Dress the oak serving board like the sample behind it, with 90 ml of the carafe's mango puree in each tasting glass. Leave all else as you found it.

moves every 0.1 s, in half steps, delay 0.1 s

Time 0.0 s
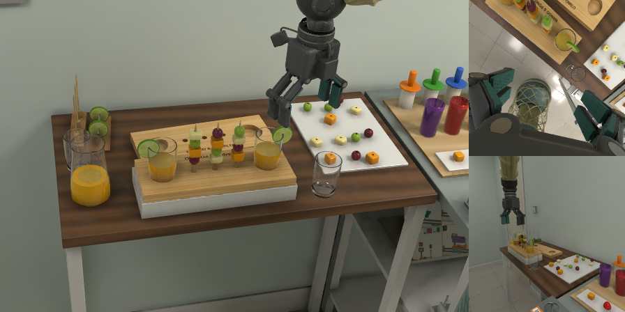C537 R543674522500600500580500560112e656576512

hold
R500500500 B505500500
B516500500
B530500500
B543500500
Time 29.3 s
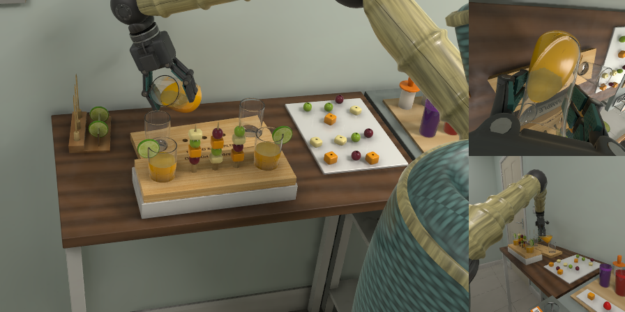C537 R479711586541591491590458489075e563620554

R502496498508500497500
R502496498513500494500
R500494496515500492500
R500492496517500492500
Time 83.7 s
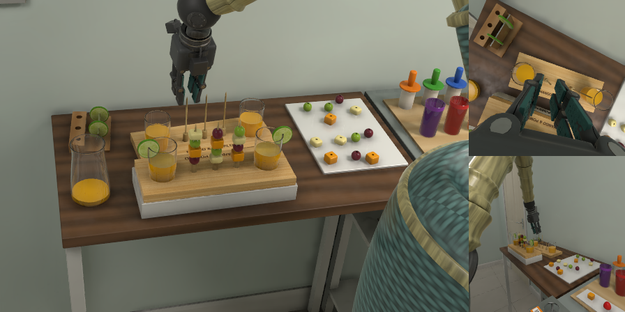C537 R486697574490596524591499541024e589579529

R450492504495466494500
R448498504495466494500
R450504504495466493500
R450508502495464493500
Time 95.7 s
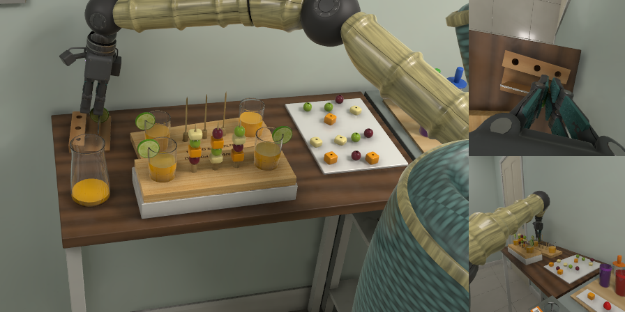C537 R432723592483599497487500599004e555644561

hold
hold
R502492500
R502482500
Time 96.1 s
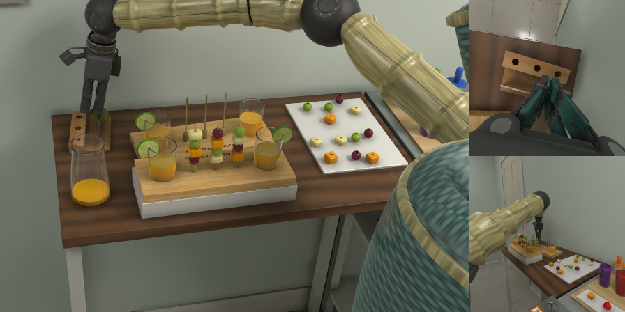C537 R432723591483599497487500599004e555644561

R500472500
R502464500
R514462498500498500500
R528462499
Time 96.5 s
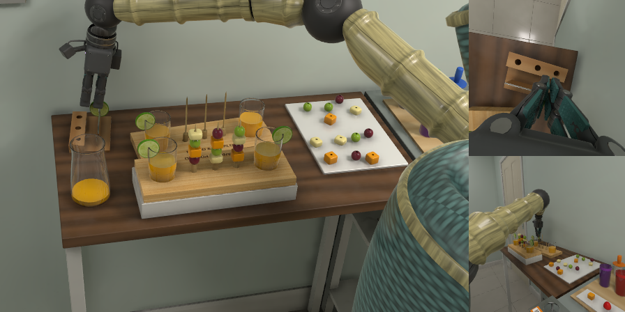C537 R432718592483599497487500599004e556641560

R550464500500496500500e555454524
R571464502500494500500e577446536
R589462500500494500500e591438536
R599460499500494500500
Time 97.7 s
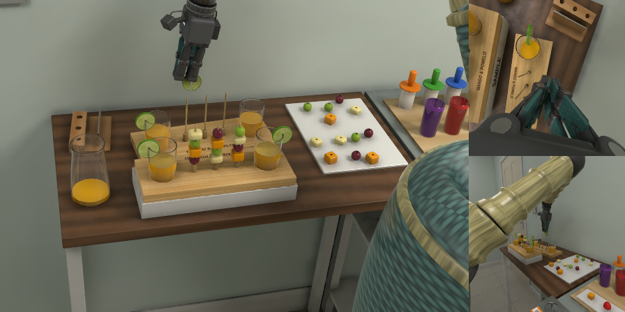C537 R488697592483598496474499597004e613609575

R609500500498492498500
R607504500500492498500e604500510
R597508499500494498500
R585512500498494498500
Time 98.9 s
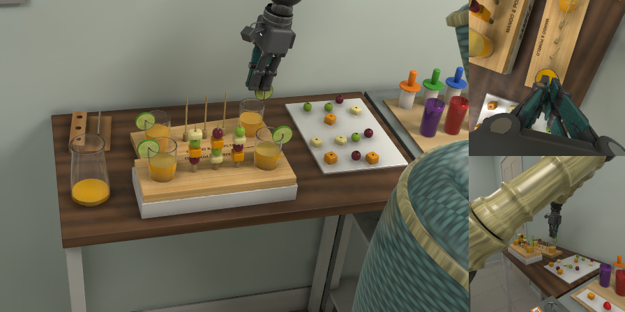C537 R526701592484598494465500594004e650608578

hold
hold
hold
R500508500
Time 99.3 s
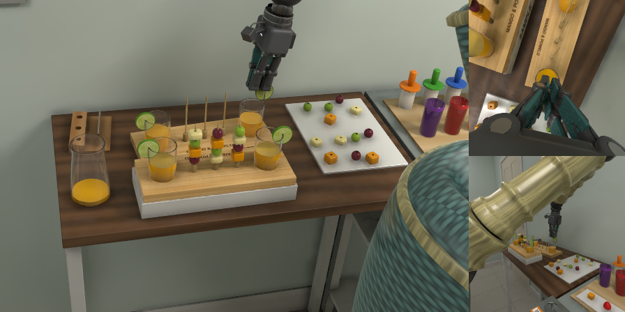C537 R527701592484599494465500594004e650608578

R500518502
R500524502
R500524500
R500524498e499514510
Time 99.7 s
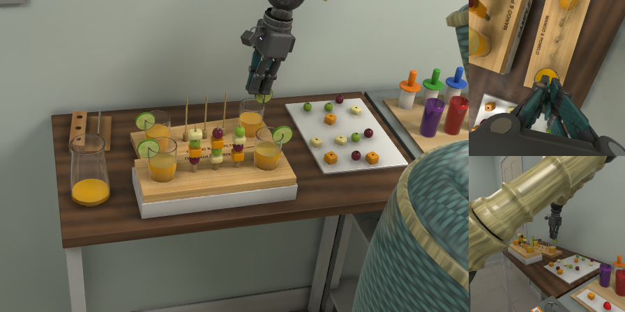C537 R527704592484599494465500594004e649609579

R500524498e499514510
R500524500
R500520500
R500510498
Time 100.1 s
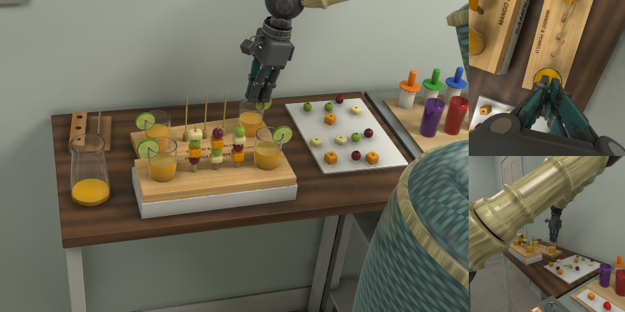C537 R527709592484599494465500594004e648611580

hold
hold
R500500500
hold
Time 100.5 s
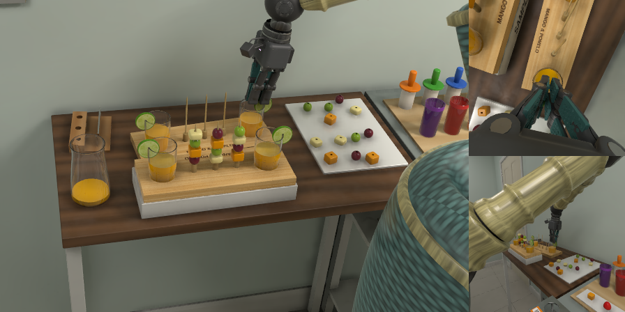C537 R527710592484599494465500594004e648612581

hold
hold
R500500500500500500514
hold
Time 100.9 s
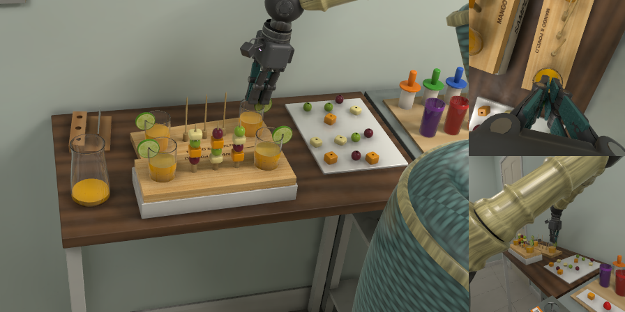C537 R527710592484598494465500594004e648612581

hold
hold
R498498498
hold
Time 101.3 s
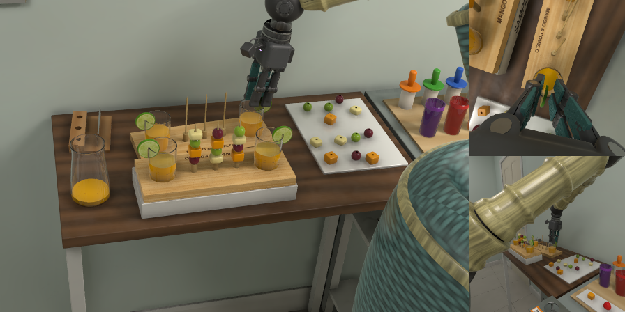C537 R527710592484598494465500594020e648612581

hold
hold
R500494500
R500488498
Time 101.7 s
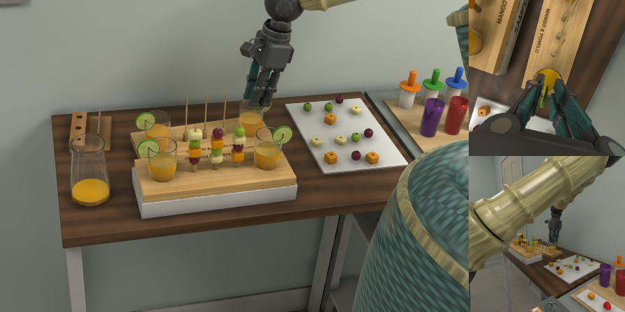C537 R527710592484598494465500594020e648612581

R504478498
R510470497500498498500
R525472493502496498500
R541482491504494496500
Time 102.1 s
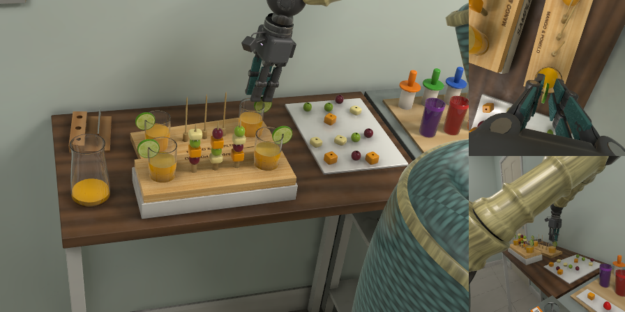C537 R528706592484599494465500594020e650610579

R563494487503492492500e547496491
R579506483503490490509e557500491
R589520482505488489500e559500489
R588528480505486487500e557502491
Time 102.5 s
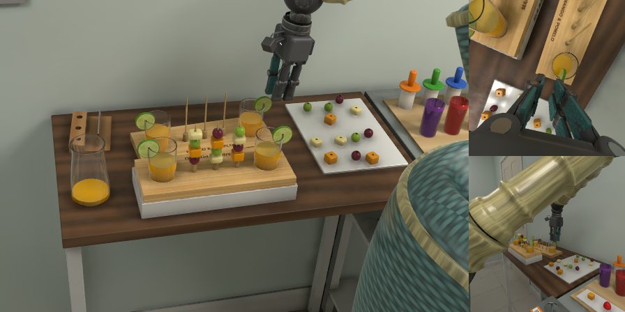C537 R541704589490599496460500591020e660609577

R580536481505488487500e548508495
R567544484505490489500
R549548490503494492500
R531546492501496494504
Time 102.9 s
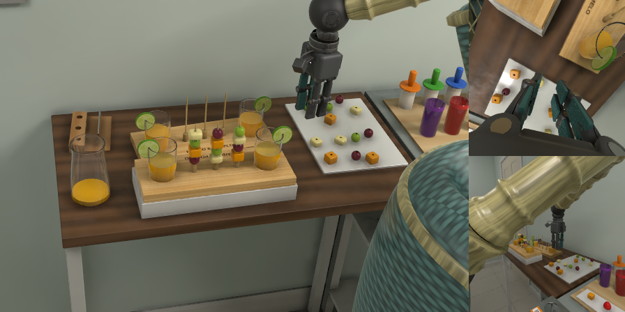C537 R559712586497600499451499587029e672610576

R515542494
R506534497e495514511
R500522500
R500512500
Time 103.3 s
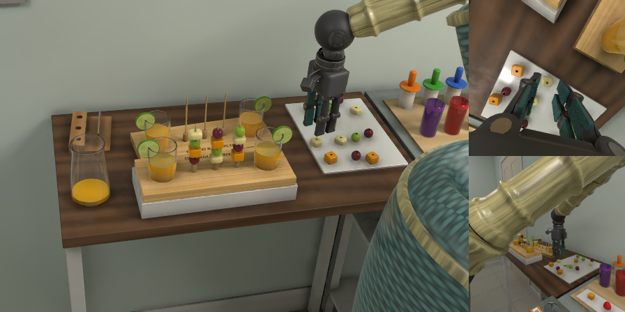C537 R563721585500600500450500587033e672612577

hold
hold
hold
hold
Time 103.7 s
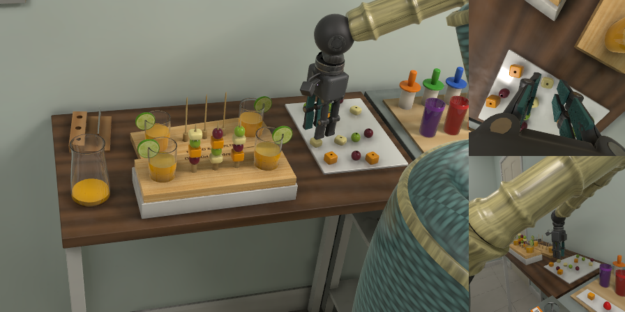C537 R563723585500600500450500587033e672613578

R498508498500496500500
R498518498500494500500
R498530498500494500500
R498536498500496500500
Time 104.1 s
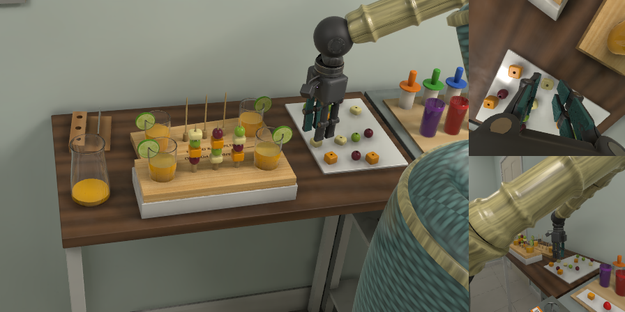C537 R563725585500600500448500585033e671614578

R498532498500498500500
R500522500
R500510500
hold
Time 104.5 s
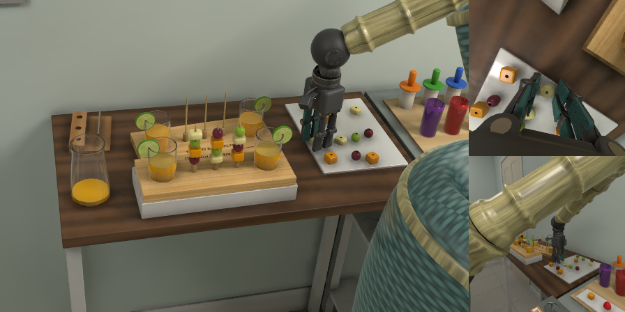C537 R563731585500600500446500584033e668615580

hold
R500498498500500500482
hold
hold
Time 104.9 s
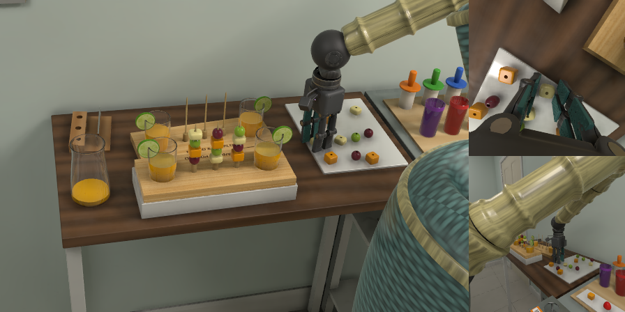C537 R563732585500600500446500584033e668615580

hold
hold
hold
R498492500500500500504e504504502
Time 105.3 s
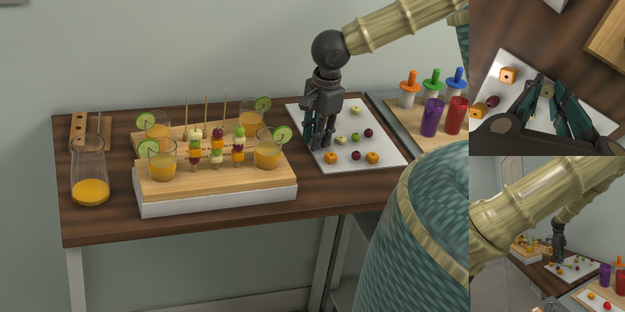C537 R563732585500600500446500584022e668615580

R498484500
R494470499
R484458498
R466448498502504500500
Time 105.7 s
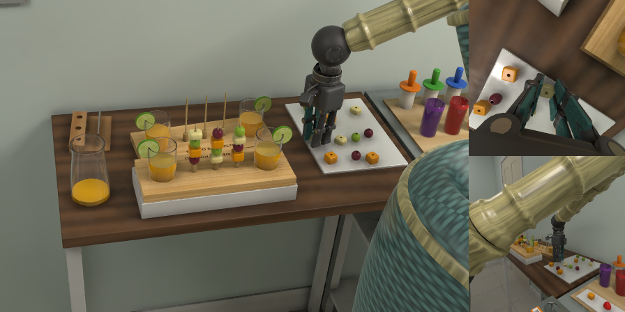C537 R562728585500600499446500584022e669615579

R447444496500506500500e463474492
R433440496500506500500e449476494
R425440497500508500500e439472491
R417442497500508500500e430472490
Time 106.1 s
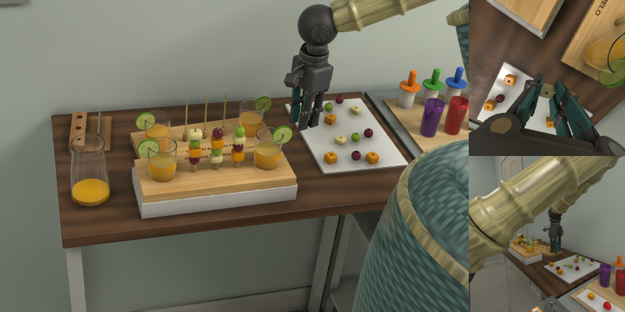C537 R552716584500600500449500586022e661609577

R413444496500508500500e426476488
R411450496500508500500e424478489
R411454496500508500500e422482489
R407460495500510502500e420486487
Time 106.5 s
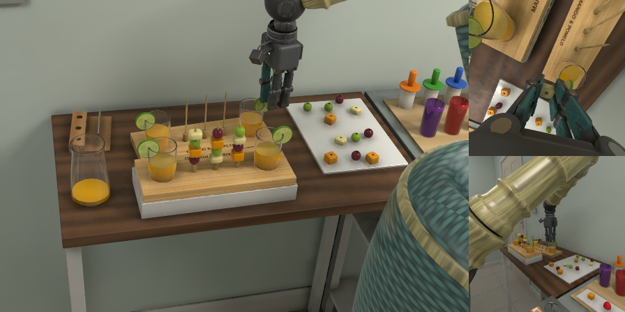C537 R533704583501600500455501589022e645603575

R407466495502510502500e418490485
R405472495502508502500e416496487
R407478497500506502500
R419484495500506500500
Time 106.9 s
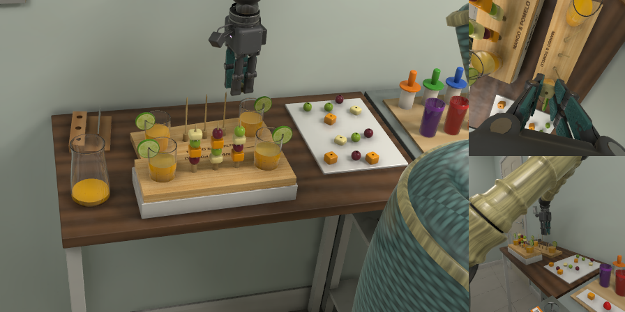C537 R512696582500600500461500592022e626601572

R435490497500506500500
R457494497500504502500
R478496499
R492498499
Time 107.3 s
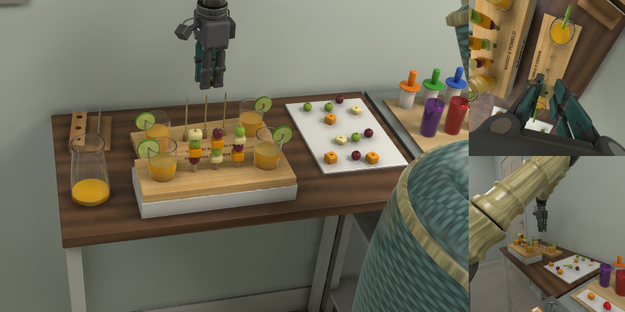C537 R497693581501600499465501594022e612602569

hold
hold
hold
R500498500
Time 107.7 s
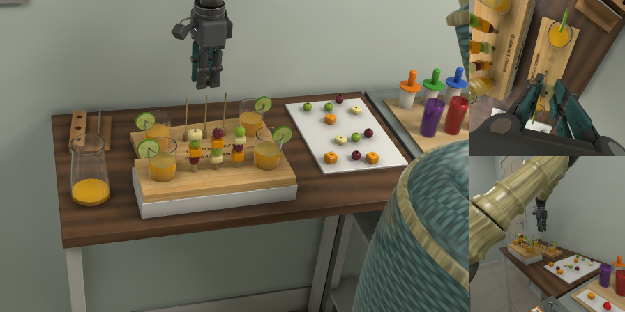C537 R496693581500600500465500594022e611602569

hold
hold
hold
R502510500
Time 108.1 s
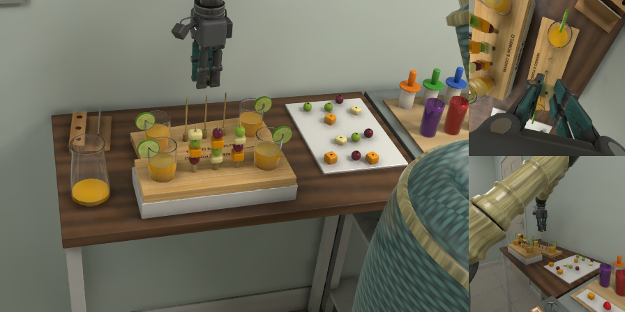C537 R496693581500600500465500594022e611602569

R506522499
R504526500
R502524500e499510508
R500522498e499510508
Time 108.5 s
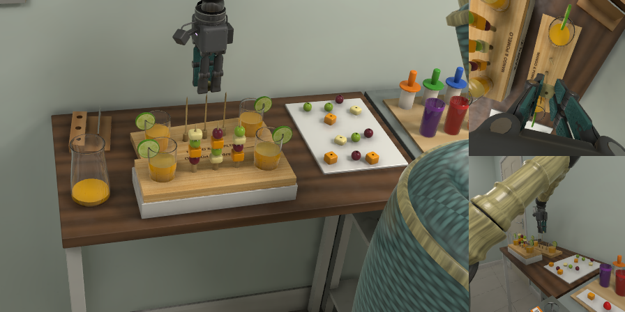C537 R497697581500600500465500594022e611603570

R500522500e497510506
R500530500e495510507
R500542500e491514507
R500560500e487520510
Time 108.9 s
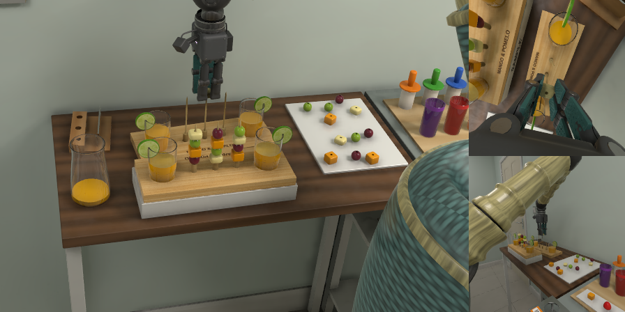C537 R497701581500600500465500594022e611605571

R500570500e485526514
R500572500e483526514
R500572500e483526514
R500566500e483524512
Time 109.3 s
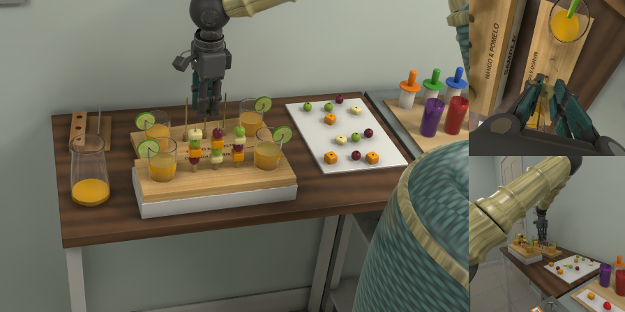C537 R497713581500600500465500594022e608609573

R502560500e485522510
R502546500e489518507
R500530500e493512505
R500518500e496508504
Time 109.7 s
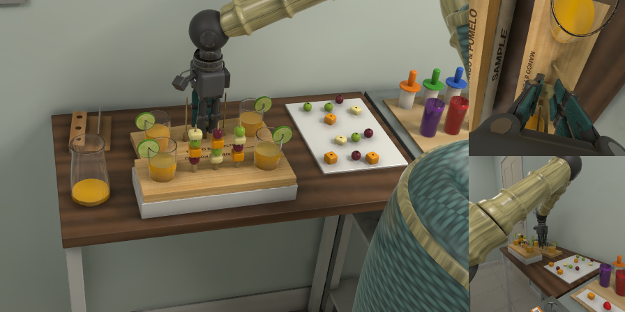C537 R497724581500600500465500594022e605613575

Re496508504
hold
hold
R500508500
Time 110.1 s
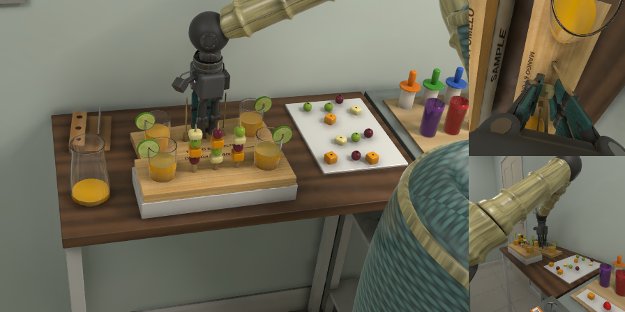C537 R497724581500600500465500594022e605613575

R500500500500500500510
hold
R500498500
hold
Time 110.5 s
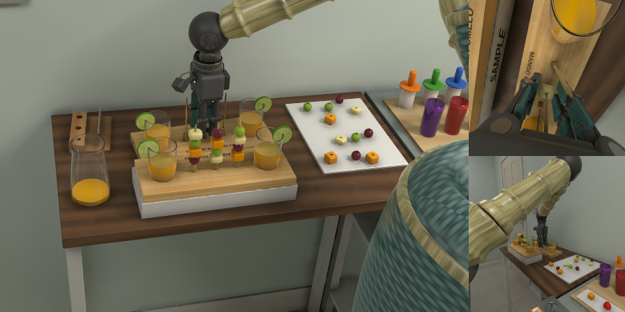C537 R497725581500600500465500594032e605613575

hold
hold
R500490500
R502478500
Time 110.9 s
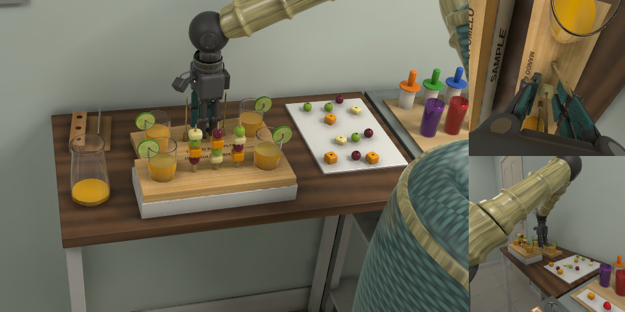C537 R497724581500600500465500594032e605613575

R502456500
R504436500500502500500e521476490
R510418503e531470488
R523408505500504500500e541466487
